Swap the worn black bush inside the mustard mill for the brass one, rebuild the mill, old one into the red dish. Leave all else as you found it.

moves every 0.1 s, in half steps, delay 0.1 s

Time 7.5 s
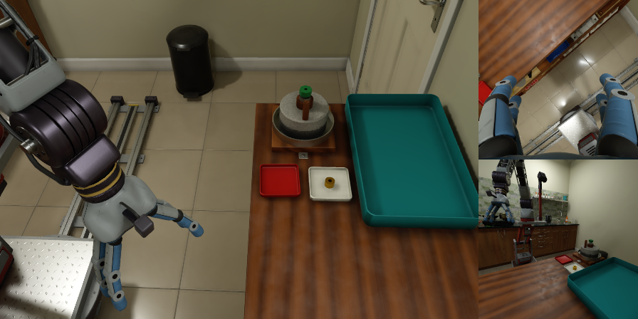C548 R459636325524596483432504427126t518426647i518574647m482574647r482426647e389509373

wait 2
R498498501e497502503
Re496504506
Re495508510
Re494510513
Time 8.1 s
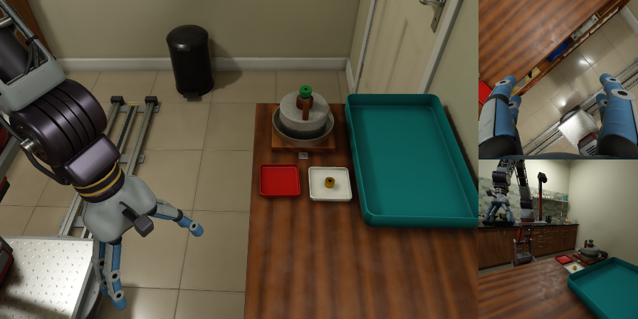C548 R459636325524596483432504427126t518426647i518574647m482574647r482426647e388510373

R500498500e493514515
Re491516516
Re492520518
R499500498e490522519
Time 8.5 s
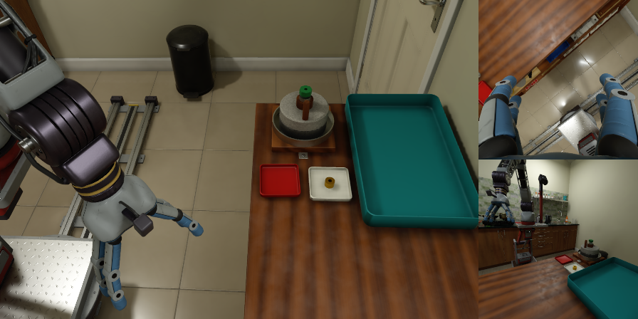C548 R459635325524595483432504427126t518426647i518574647m482574647r482426647e387513376

Re490524519
Re491524521
R500500500e490524519
Re491524516
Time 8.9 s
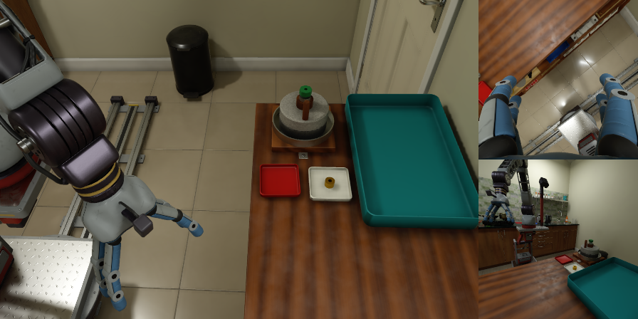C548 R459636325524595483432504427126t518426647i518574647m482574647r482426647e385518381

Re492520514
Re495518510
hold
R503502501e500508504
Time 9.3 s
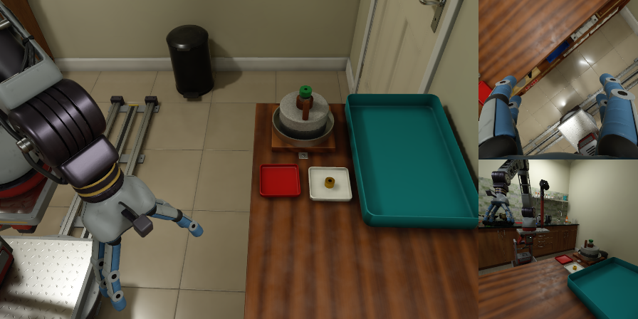C548 R459636325524595483432504427126t518426647i518574647m482574647r482426647e383522384

hold
hold
hold
hold
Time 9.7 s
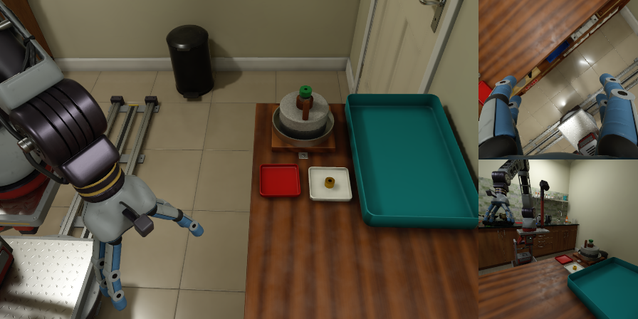C548 R459636325524596483432504427126t518426647i518574647m482574647r482426647e383523384

hold
R507502512t500503500i500498500m500498500r500502500
R515502529503498501500t500506500i500494500m500494500r500506500
R529504549504496500500t500509500i500491500m500491500r500509500
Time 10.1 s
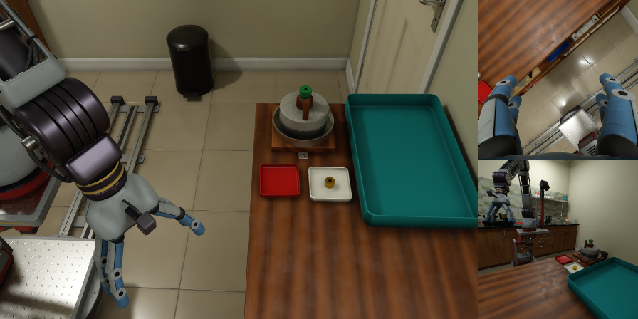C548 R460636327524596483432504427126t518428647i518572647m482572647r482428647e383523384

R541506568507496502500t500510500i500490500m500490500r500510500
R547508585508494503500t500509500i500489500m500489500r500510500
R551508590508492503500t500507500i500489500m500489500r500511500
R552508592507492502500t500505500i500489500m500489500r500511500
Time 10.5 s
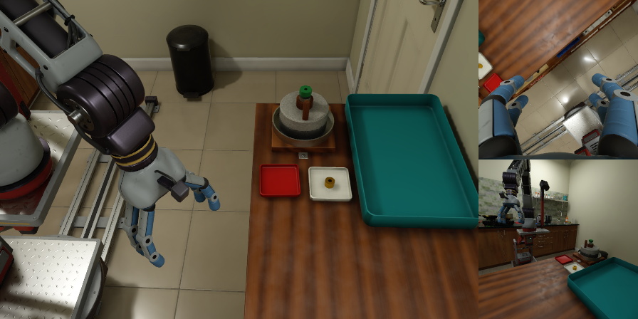C548 R468637342523597488435506424103t518440647i518560647m482560647r482440647e386523387

R553508593508494503500t500505500i500489500m500489500r500511500
R553506593508494503500t500506500i500489500m500489500r500511500
R554508593506494504500t500507500i500489500m500489500r500511500
R554508593506496504500t500508500i500489500m500489500r500511500
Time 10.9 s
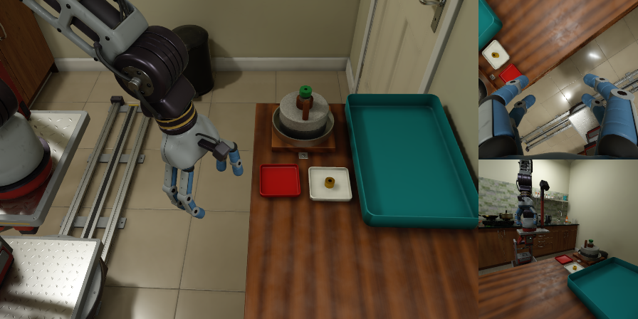C548 R479639362521598494438508422083t518447647i518546647m482546647r482453647e392524391

R554508593506496504500t500509500i500489500m500489500r500511500
R553508593506496504500t500509500i500488500m500488500r500512500
R553508593506496504500t500509500i500488500m500488500r500512500
R553508593507496506500t500509500i500489500m500489500r500511500
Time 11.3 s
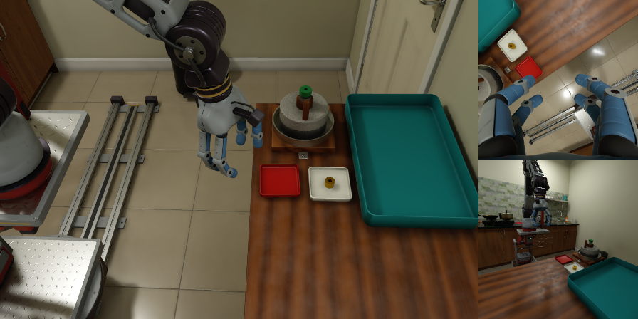C548 R491640382517599498440508420060t518458647i518533647m482533647r482466647e401527396

R553508593505498507500t500509500i500494500m500494500r500506500
R554508593502498506500t500510500i500496500m500496500r500504500
R554508593502500506500t500511500
R553508593504500505500t500505499i500492498m500492498r500509498
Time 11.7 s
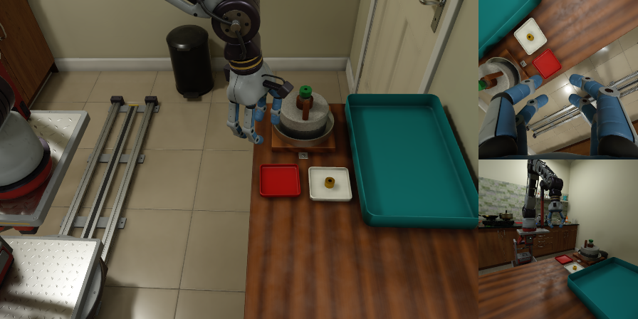C548 R502642402512599500441507420040t518469647i518525647m482525647r482475647e412532402

R553508593504500505500t500515495i500476491m500476491r500524491
R554508593502502506500t500502500i500501500m500501500r500499500
R554510593500502506500t500500501i500507502m500507502r500493502
R553510593500504504500
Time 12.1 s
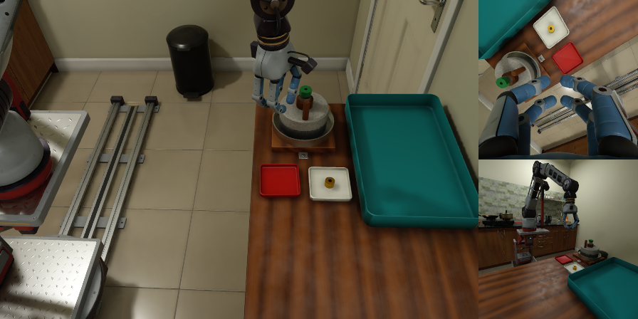C548 R513644422507600501440505420019t518479645i518514644m482514644r482486644e423540410

R553512593501504504500
R551518590500506506500
R549524584500506506500
R544530575500506504500
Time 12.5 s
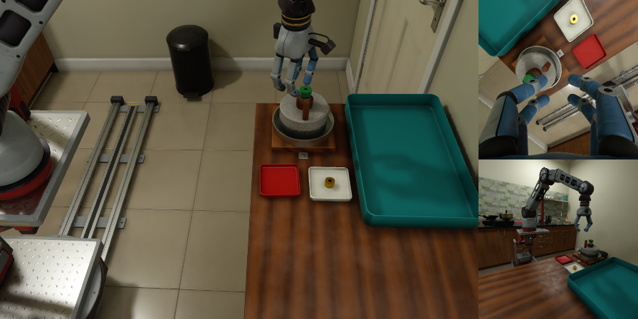C548 R524647442503600501437502423031t518476647i518524647m482524647r482477647e434551420

R535532564499506503500
R527532550499504503500
R520526537501504502500
R512516519
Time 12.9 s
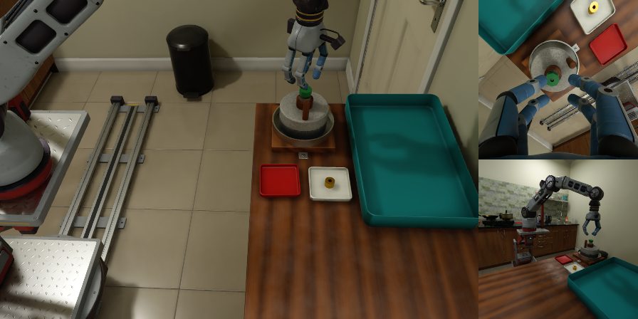C548 R531653455500600500434500425032t518476647i518524647m482524647r482477647e443565428

hold
hold
hold
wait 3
R502512499500492500500t500501500i500498500m500498500r500502500
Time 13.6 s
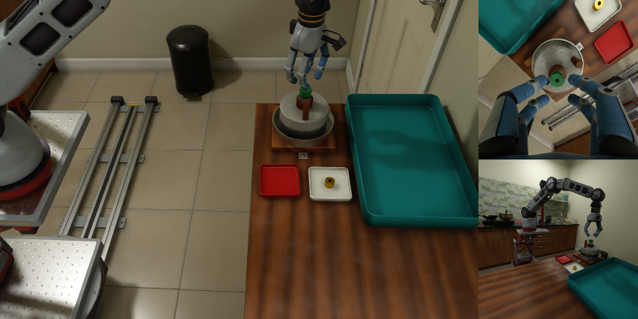C548 R532654456500600500433500425032t518476647i518524647m482524647r482477647e445567429

R502524499500482500500t500507498i500490497m500490497r500510497
R502536499500474500500t500502500i500498500m500498500r500502500
R502536499500470500500t500505499i500493498m500493498r500507498
R503534501500474500500t500498501i500504501m500504501r500496501
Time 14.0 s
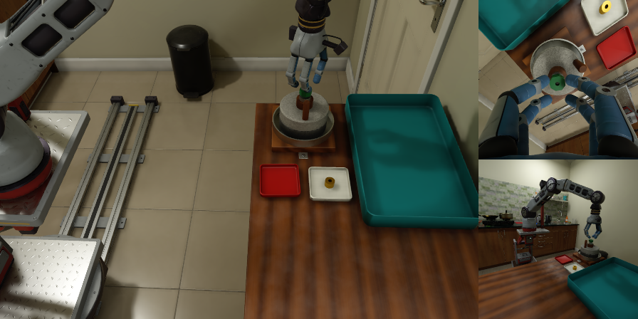C548 R532659456500600500442500418022t518480646i518518645m482518645r482482645e446569430

R503524501500482500500i500503501m500503501
R500512500500490500500
hold
R500498500
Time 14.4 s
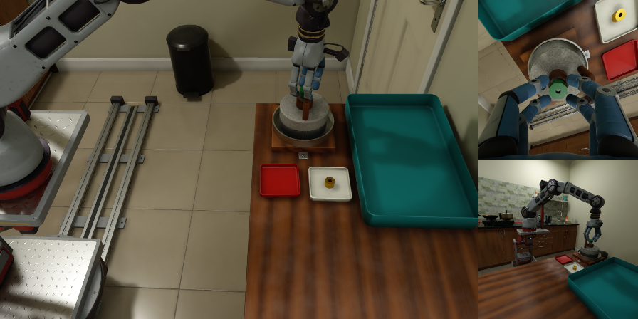C548 R533664456500600500455500411026t518479647i518521646m482521646r482479646e447572430

hold
hold
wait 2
R500502500t500504500i500496500m500496500r500503500
Rt500505500i500495500m500495500r500504500
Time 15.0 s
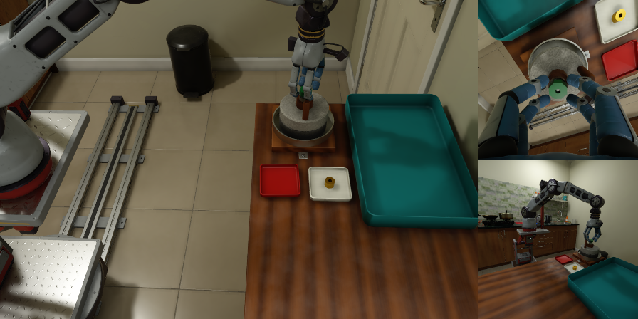C548 R533664456500600500455500411027t518478647i518521647m482521647r482479646e447571430

R500504500t500505500i500495500m500495500r500504500
R500504500t500505500i500495500m500495500r500504500
R500504500500498500500t500505500i500495500m500495500r500504500
Rt500505500i500495500m500495500r500504500
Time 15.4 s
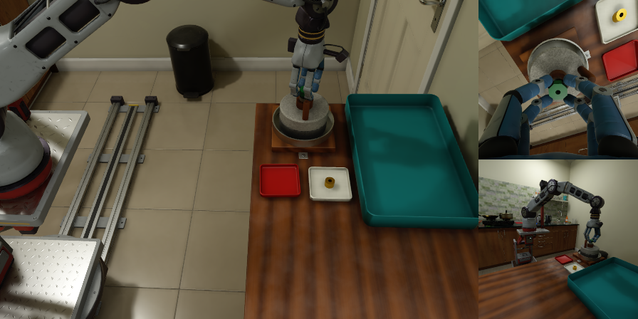C548 R533665456500600500455500411014t518485647i518515647m482515647r482483646e448572430

Rt500505500i500495500m500495500r500504500
Rt500500499i500495500m500495500r500504500
R500500500500498500500t500499500i500499500m500499500r500504501
R500500500500496500500r500502500
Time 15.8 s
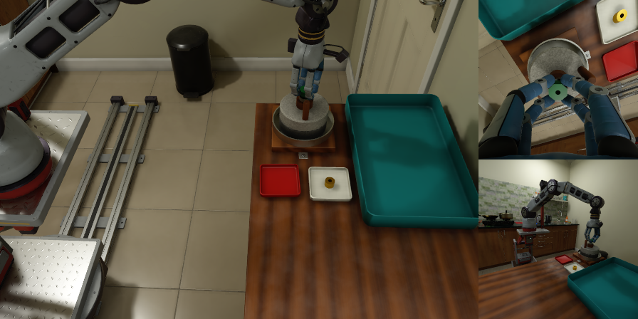C548 R533665456500600500456500410008t518487647i518512647m482511647r482487647e448572430

R500500500500492500500t500506498i500494497m500494497r500504498
R500500500500480500500t500509497i500488495m500489495r500509495
R500500500500444500500
R500500500500410500500
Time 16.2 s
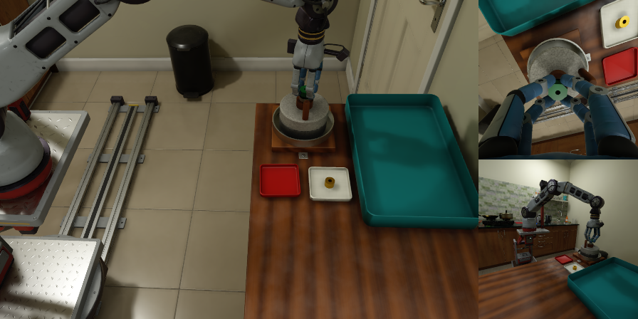C548 R533665456500600500467500405005t519490646i518511647m482509646r482488646e448572430

R500498500500396500500i500488495m500493497r500509496
R500498500500392500500i500491497m500494498r500506498
R501496502502390499500t498503499i500489496m500496498r500508497
R501496502500390500500i500488495m500496498r500510497
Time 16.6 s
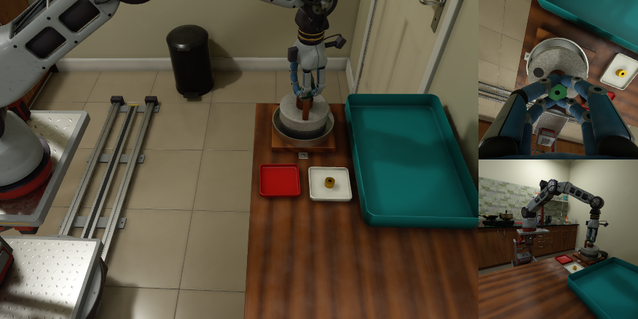C548 R533665456500600500542500409000t521495644i518510646m482502644r482489645e448572430

R501496502500390500500t498504498i500486494m500494497r500511496
R498496501501390502500
R498498501501392502500
R498498501500392500500t498504498
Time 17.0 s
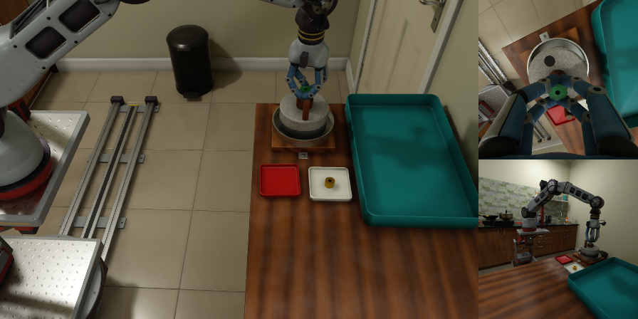C548 R533665456500600500594500467000t520495645i518508646m482504645r482492645e448572430

R498498501500392500500
R498498501501390502500
R498498501501390502500
R498498501500392500500
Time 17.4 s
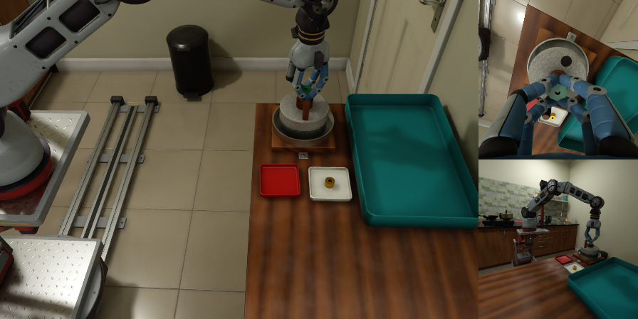C548 R533665456500600500589500545000t520495645i518508646m482504644r482492645e448572430

R497498499500392500500
R497498499500392500500
R497498499498392501500
R497498499498392501500
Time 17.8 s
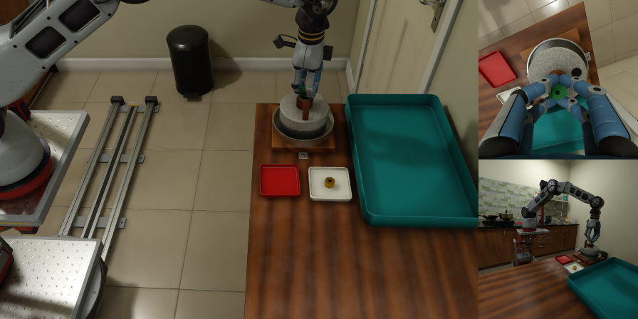C548 R533665456501600500531499595000t520495645i518508646m482504645r482492645e448572430

R497498499501392502500
R497498499501390502500
R499498496500390500500
R499498496500392500500
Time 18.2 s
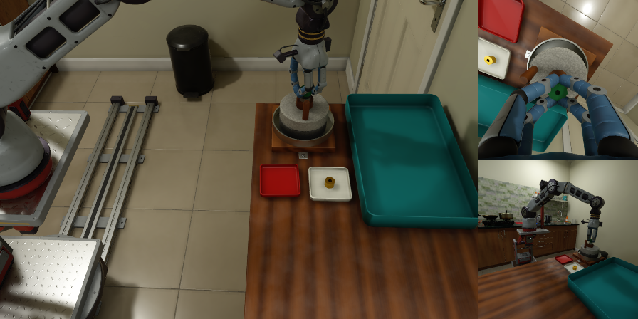C548 R533665457500600500452500588000t520495645i518508646m482504644r482492645e448572430

R499498498500392500500
R499498498500392500500
R501498497500392500500
R501498497500398500500
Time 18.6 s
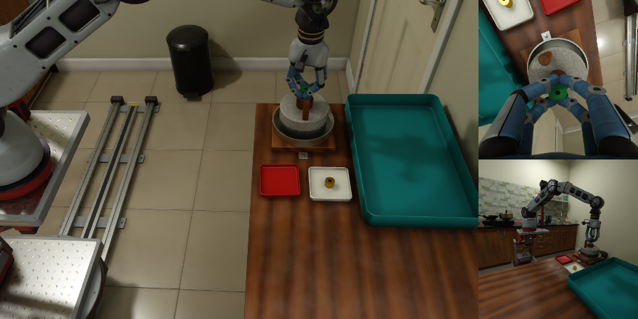C548 R533665457500600500404500528000t520495645i518508646m482504644r482492645e448572430

R501498497499436498500
R501498497499476498500
hold
hold
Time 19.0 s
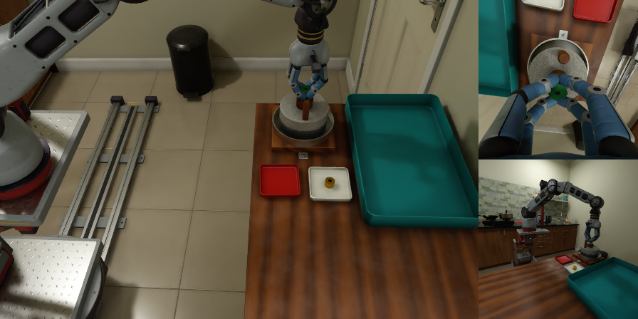C548 R533665456500600500401500489000t520495645i518508646m482504644r482492645e447571430

R501498497500502500500t499504498i500488494
R501496497500504500500t499500499i500493496m500498498r500504498
R501494497500506500500t499492501i500504499m500509501r500495500
R501492497500506500500t499486502i500511501m500515502r500489502
R501492497500512500500t499486502i500512501m500517502r500488502
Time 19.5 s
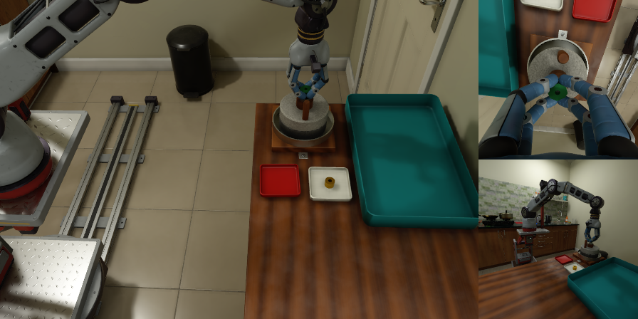C548 R533665456500600500400500491003t520491645i518510646m482507644r482490645e447571430

R501496497500524500500t498489501i500511501m500514502r500489502
R500500500500554500500t499497500i500505500r500495500
R500500500500588500500i500501500m500501500r500499500
R500500500500604500500t500502500
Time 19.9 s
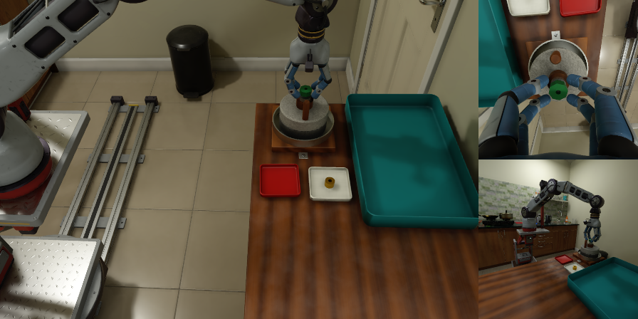C548 R533664456500600500402500520027t518478647i518521647m482522647r482479647e447571430

R500500500500606500500m500498500
R500500500500606500500i500499500
R500500500500606500500m500499500
R500500500500608500500
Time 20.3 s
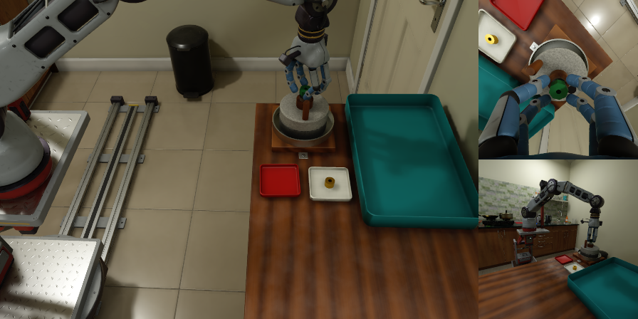C548 R533664456500600500445500583024t518480647i518520647m482521647r482480647e447571430

R500500500500608500500
R500500500500606500500
R500500500500606500500
R500500500500606500500
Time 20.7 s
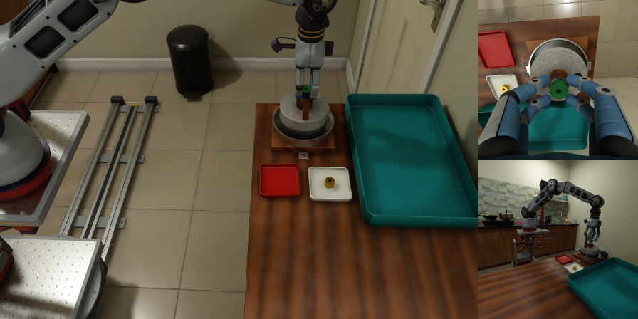C548 R533664456500600500520500598024t518480647i518520647m482520647r482480647e447571430

R500500500500608500500
R500500500500608500500
R500500500500606500500
R500500500500606500500
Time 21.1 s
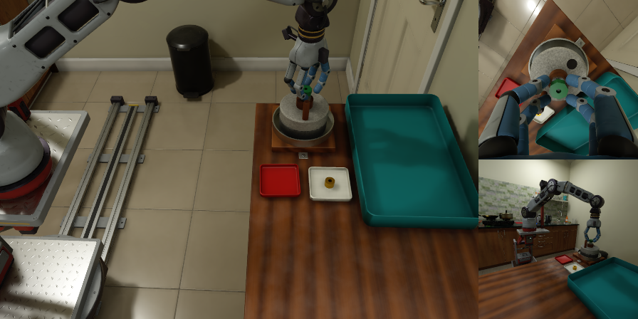C548 R533664456500600500584500554024t518480647i518520647m482520647r482480647e447571430

R500500500500606500500
R500500500500608500500
R500500500500608500500
R500500500500606500500
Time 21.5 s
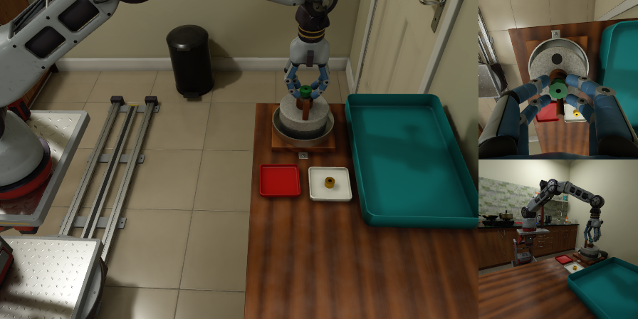C548 R533664456500600500598500478024t518480647i518520647m482520647r482480647e447571430

R500500500499606498500
R500500500499606498500
R501500502500606500500
R500500500500608500500
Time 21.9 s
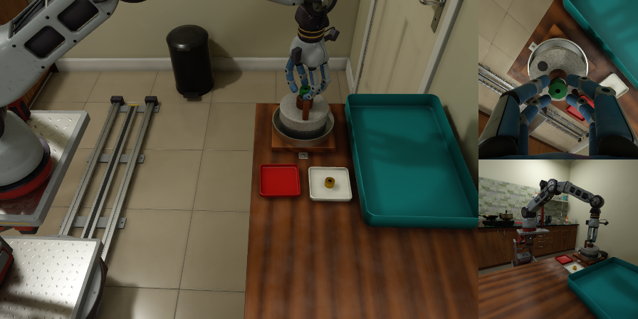C548 R533664456500600500554500416024t518480647i518520647m482520647r482480647e447571430

R500500500500608500500
R500500500500606500500
R500500500500600500500
R500500500500564500500
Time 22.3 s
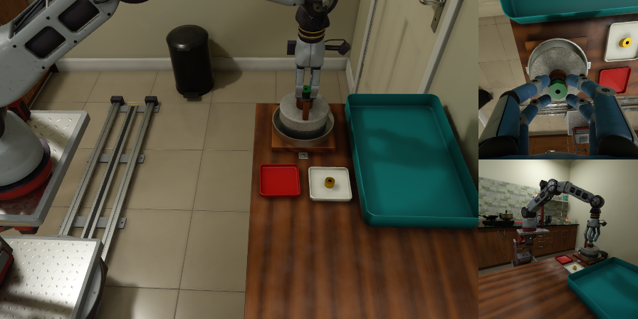C548 R533664456500600500479500402024t518480647i518520647m482520647r482480647e447571430

hold
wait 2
Rt500502500i500498500m500498500r500502500
Rt500505500i500495500m500495500r500505500
Ri500495500m500495500r500505500
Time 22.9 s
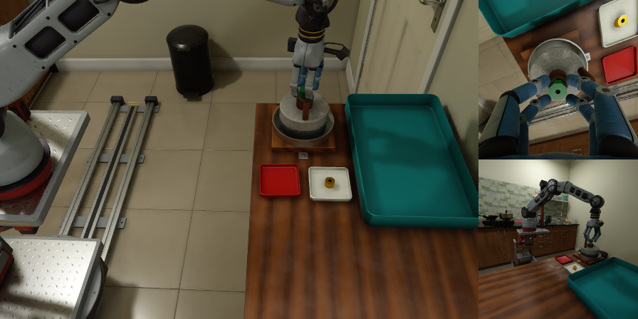C548 R533664456500600500461500408023t518481647i518520647m482520647r482480647e447571430

Rt500505500i500495500m500495500r500505500
Rt500505500i500495500m500495500r500505500
Rt500505500i500495500m500495500r500505500
Rt500505500i500495500m500495500r500505500
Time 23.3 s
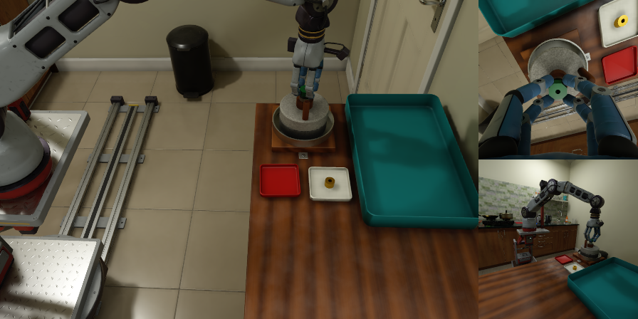C548 R533664456500600500461500408011t518487647i518514647m482514647r482486647e447571430

Rt500499500i500495500m500494500r500501500
Rt500503498i500496498m500495498r500505498
Rt500506497i500493496m500493496r500508496
R500500500500494500500t500506498i500495497m500496497r500507497
R500500500500456500500t500504499i500497499r500505498
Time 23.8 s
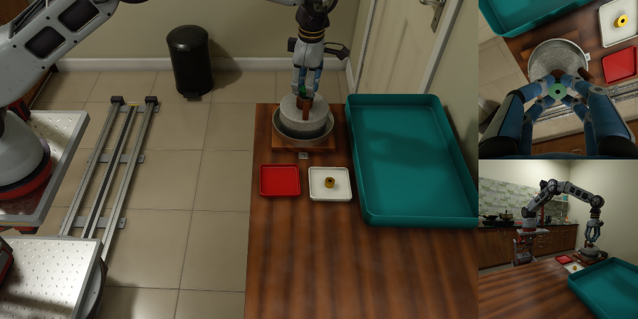C548 R533664456500600500461500408006t519488646i518511646m482511647r482488647e447571430

R500498500500416500500i500496499
R500498500500396500500i500495498
R500500500500392500500r500505498
R500500500500390500500i500494498r500506498
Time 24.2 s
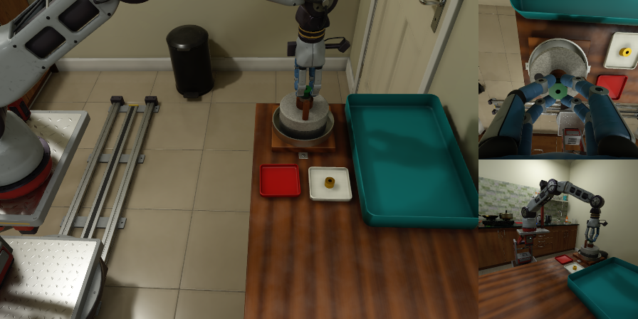C548 R533664456500600500511500401006t519489647i518511647m482511646r482488647e447571430

R500500500500390500500t499504498m500495498
R500498500500390500500i500493497r500507497
R499500498500390500500
R499500498500392500500
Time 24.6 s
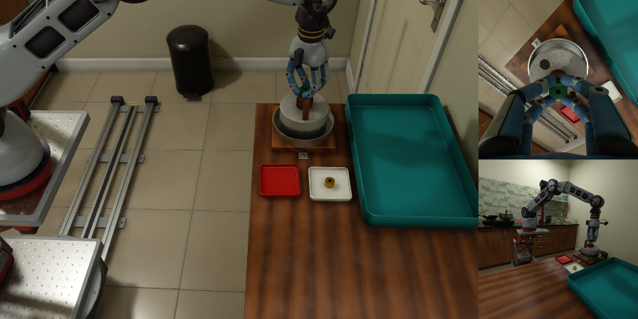C548 R533664456500600500579500439006t519489646i518511647m482511646r482488646e447571430

R500498500501392502500
R500498500501390502500
R499500498500390500500
R499500498500392500500
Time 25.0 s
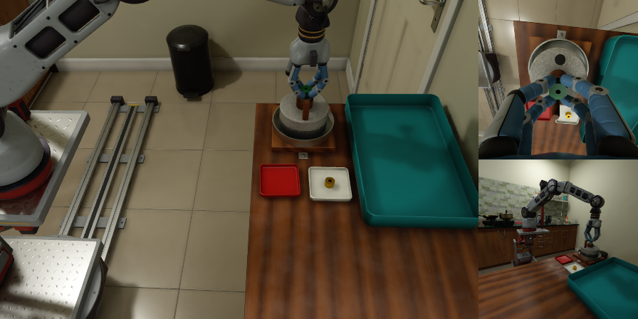C548 R533664456500600500599500515006t518489646i518511646m482511646r482489646e447571430

R500500500500392500500
R500500500500390500500
R500498500500390500500
R500500500500392500500
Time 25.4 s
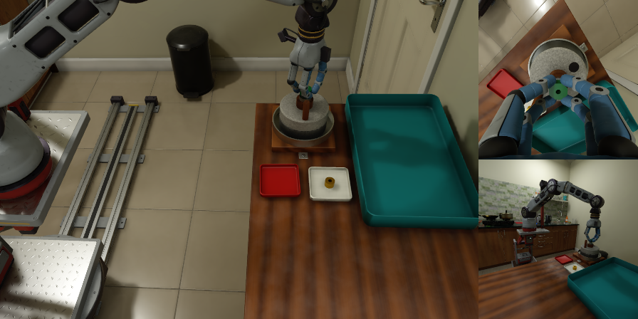C548 R533664456500600500558500582006t518490646i518511646m482511646r482489646e447571430

R499500498500392500500
R499500498500390500500
R500500500500390500500
R500500500500392500500
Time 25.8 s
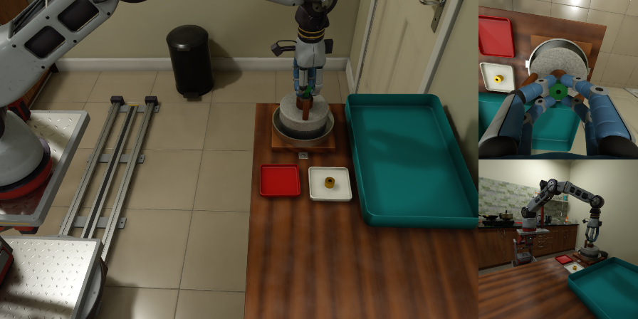C548 R533664456500600500482500598006t518490646i518511646m482511646r482489646e447571430

R500500500500392500500
R500500500500390500500
R500500500500390500500
R500500500500390500500
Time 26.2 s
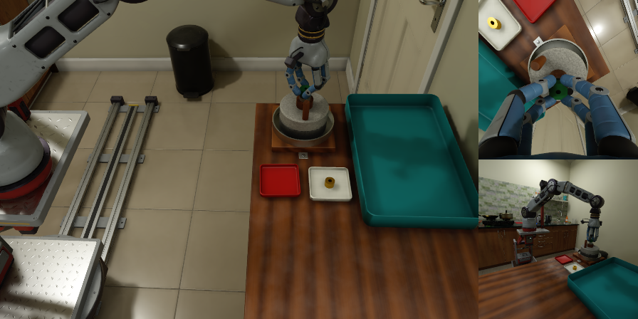C548 R533664456500600500416500555005t518490646i518511646m482511646r482489646e447571430

R500500500500398500500
R500500500500436500500
R500500500500476500500
Rt500503499i500494498r500505499
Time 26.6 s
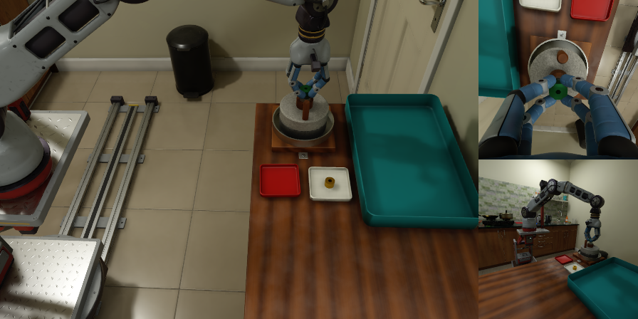C548 R533664456500600500400500491005t518490646i518511646m482511646r482489646e447571430

Ri500495498m500496499r500504499
Rt500502499i500496498m500497499r500503499
R500500500500502500500t500501500i500499500m500499500r500501500
R500500500500504500500t499500500i500501500m500501500r500500499
R500500500500512500500t500499500r500499500
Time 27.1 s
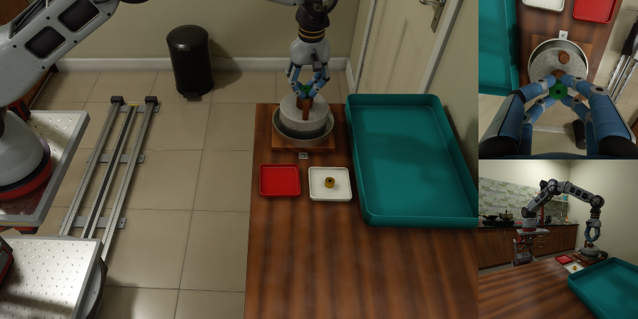C548 R533664456500600500401500490006t519489646i518511646m482511646r482488646e447571430

R500500500500524500500i500501500m500501500
R500500500500556500500t500499500i500501500m500501500r500499500
R500500500500588500500t500497500i500503500m500503500r500497500
R500500500500602500500t500493499i500507500m500507499r500492500
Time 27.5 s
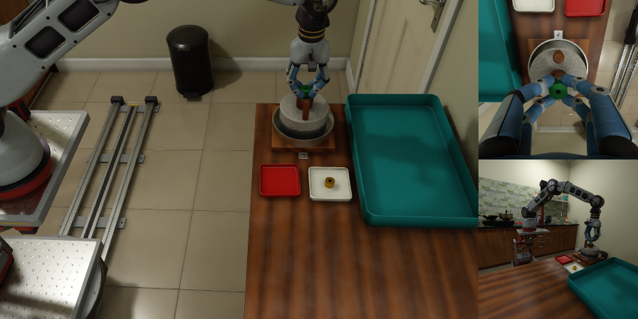C548 R533664456500600500401500511010t519487647i518513646m482514647r482487646e447571430

R500500500498604501500t500493499m500507499r500491500
R500500500498606501500t500495500i500505500m500505500
R500500500500606500500r500498500
R500500500499604498500m500500501r500501500
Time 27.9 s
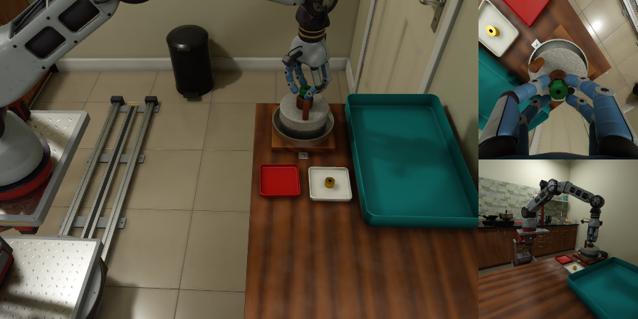C548 R533664456500600500436500577023t519480646i518519646m482520646r482479646e447571430

R500500500500604500500
R500500500500606500500t500501500
R499500498500606500500
R500500500500604500500
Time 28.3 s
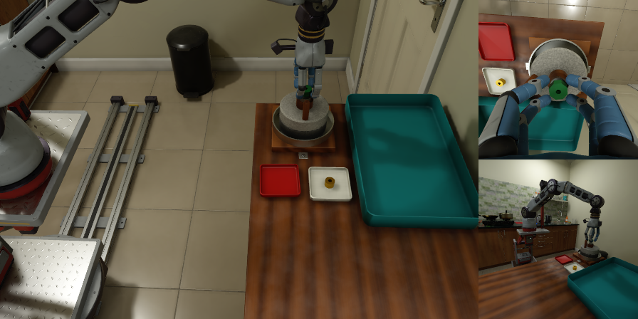C548 R533664456500600500508500600024t519480646i518520646m482520647r482480646e447571430

R500500500500604500500
R500500500500606500500
R500500500500606500500
R500500500500604500500
